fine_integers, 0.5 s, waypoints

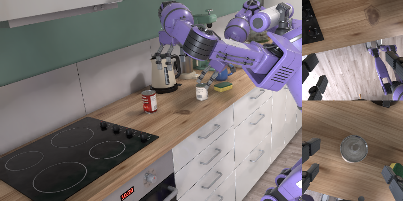R 518 -20 105, 57 6 -82, 11 -99 0, 128. L 478 318 289, 0 0 -100, 0 -100 0, 128. Camera -385 1447 665, 63 -69 -35, -76 -64 -11
51766,-1993,10531,-29656,-1584,-9324,12791,47803,31751,28924,31406,14,-3,12800

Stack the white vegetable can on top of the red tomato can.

55311,-1711,4931,-29644,-1578,-9348,12796,47837,31754,28911,31404,13,-12,12800
